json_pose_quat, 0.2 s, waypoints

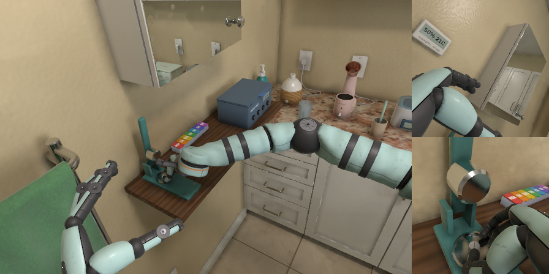R 752 -83 16, 49 34 -80, 57 -82 0, 12, tips 15 22 90, 14 57 92, 6 37 60. L 438 208 372, -3 -100 4, -91 1 -41, 81, tips 13 10 103, 18 -89 104, 3 -89 105. Camera 249 319 586, 51 -64 -57, -82 -56 -10
{"right": {"position": [0.752, -0.083, 0.016], "rotation": [0.095, -0.905, -0.284, -0.303], "gripper": 0.012, "thumb": [0.015, 0.022, 0.090], "index": [0.014, 0.057, 0.092], "middle": [0.006, 0.037, 0.060]}, "left": {"position": [0.438, 0.208, 0.372], "rotation": [0.398, 0.368, -0.587, 0.601], "gripper": 0.081, "thumb": [0.013, 0.010, 0.103], "index": [0.018, -0.089, 0.104], "middle": [0.003, -0.089, 0.105]}}

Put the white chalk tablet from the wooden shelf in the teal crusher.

{"right": {"position": [0.748, -0.083, 0.032], "gripper": 0.013, "thumb": [0.015, 0.022, 0.091], "index": [0.014, 0.057, 0.091], "middle": [0.006, 0.037, 0.061]}, "left": {"rotation": [0.398, 0.368, -0.588, 0.601]}}
